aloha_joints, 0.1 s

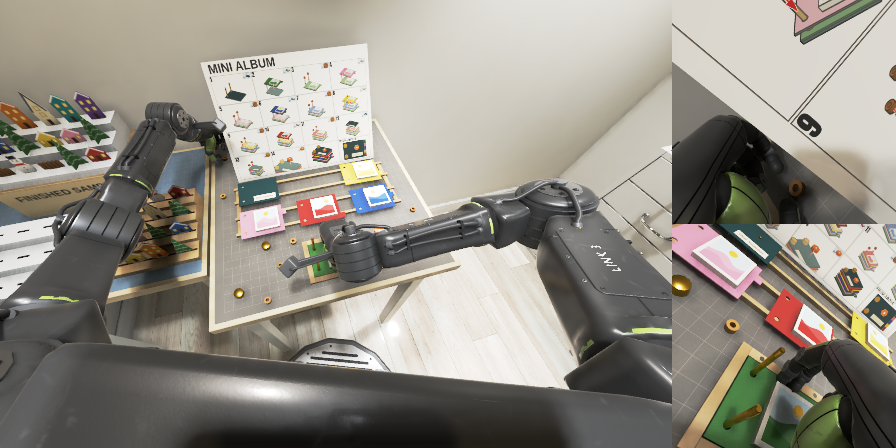R joints 72 17 -102 123 28 -87 92, 353 40 22, 1 0 -100, 94 33 1, 61, tips 15 8 125, 23 85 126, 6 85 125, -10 43 56, -22 41 51. L joints 54 36 -33 50 47 -57 0, 663 416 19, 0 1 -100, -100 -4 0, 13, tips 17 -27 106, 18 -67 108, 6 -43 74, -10 -40 66, -21 -39 60. Torso joints 390. Base. Head 5 57. Camera 93 8 546, 55 5 -84, 9 -100 0
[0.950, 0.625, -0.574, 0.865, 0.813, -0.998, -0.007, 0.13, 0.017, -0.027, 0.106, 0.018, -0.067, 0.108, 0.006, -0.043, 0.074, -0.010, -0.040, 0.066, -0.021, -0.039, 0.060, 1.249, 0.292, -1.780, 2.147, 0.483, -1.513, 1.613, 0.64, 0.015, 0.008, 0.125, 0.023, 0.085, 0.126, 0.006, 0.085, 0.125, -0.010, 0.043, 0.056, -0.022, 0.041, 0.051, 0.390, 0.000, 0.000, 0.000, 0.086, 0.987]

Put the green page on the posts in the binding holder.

[0.951, 0.625, -0.574, 0.864, 0.813, -0.998, -0.008, 0.13, 0.017, -0.028, 0.106, 0.018, -0.067, 0.108, 0.006, -0.043, 0.074, -0.010, -0.040, 0.065, -0.021, -0.039, 0.059, 1.246, 0.293, -1.783, 2.145, 0.478, -1.511, 1.613, 0.49, 0.015, 0.009, 0.125, 0.023, 0.085, 0.126, 0.006, 0.085, 0.125, -0.010, 0.042, 0.056, -0.021, 0.041, 0.052, 0.390, 0.000, 0.000, 0.000, 0.086, 0.987]
